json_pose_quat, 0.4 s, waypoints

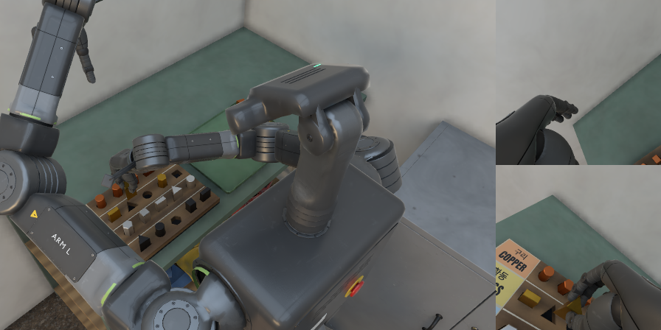R 490 36 114, 0 0 -100, 100 6 0, 12, tips 15 32 124, 24 59 126, 6 59 125, -10 42 58, -22 41 53. L 565 52 454, 0 0 -100, -100 0 0, 96, tips 15 12 123, 21 -106 124, 4 -106 125, -13 -107 122, -28 -104 102. Base. Camera -172 323 992, 44 -49 -75, -69 -72 7
{"right": {"position": [0.490, 0.036, 0.114], "rotation": [0.002, 0.684, 0.729, 0.000], "gripper": 0.012, "thumb": [0.015, 0.032, 0.124], "index": [0.024, 0.059, 0.126], "middle": [0.006, 0.059, 0.125], "ring": [-0.010, 0.042, 0.058], "little": [-0.022, 0.041, 0.053]}, "left": {"position": [0.565, 0.052, 0.454], "rotation": [0.001, 0.707, -0.707, 0.000], "gripper": 0.096, "thumb": [0.015, 0.012, 0.123], "index": [0.021, -0.106, 0.124], "middle": [0.004, -0.106, 0.125], "ring": [-0.013, -0.107, 0.122], "little": [-0.028, -0.104, 0.102]}, "base": [0.000, 0.000, 0.000]}

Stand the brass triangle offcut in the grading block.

{"right": {"position": [0.489, 0.039, 0.113], "rotation": [0.001, 0.682, 0.731, 0.000], "gripper": 0.000, "thumb": [0.015, 0.036, 0.123], "index": [0.023, 0.055, 0.125], "middle": [0.006, 0.056, 0.124], "ring": [-0.010, 0.042, 0.059], "little": [-0.022, 0.041, 0.054]}, "left": {"position": [0.565, 0.051, 0.454], "rotation": [0.000, 0.707, -0.707, 0.000]}}
